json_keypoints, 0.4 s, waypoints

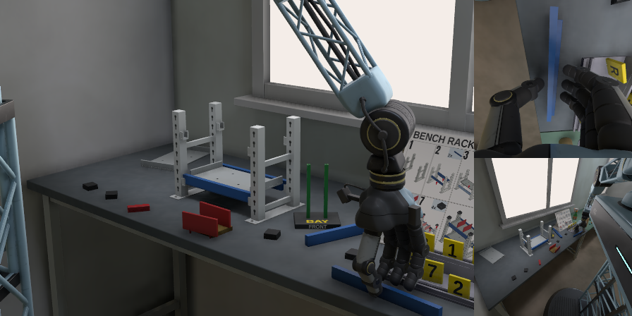R 34 -802 36, 4 -3 -100, 78 -62 5, 33, tips 0 -29 176, 30 26 178, 0 27 178, -30 27 178. Camera -1200 -755 604, 95 17 -27, 17 -99 -1
{"arm": {"points": [29.2, -799.1, 156.1, 13.1, -785.9, 35.0, 54.2, -818.7, 37.4], "thumb": [0.0, -29.1, 175.9], "index": [30.3, 26.2, 178.3], "middle": [0.0, 26.9, 178.0], "ring": [-30.3, 26.8, 178.1]}}

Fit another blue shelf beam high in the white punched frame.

{"arm": {"points": [30.2, -798.3, 142.9, 20.1, -790.2, 22.2, 49.0, -813.3, 23.9], "thumb": [0.0, -21.0, 175.9], "index": [30.3, 17.9, 178.3], "middle": [0.0, 18.4, 178.0], "ring": [-30.3, 18.3, 178.1]}}
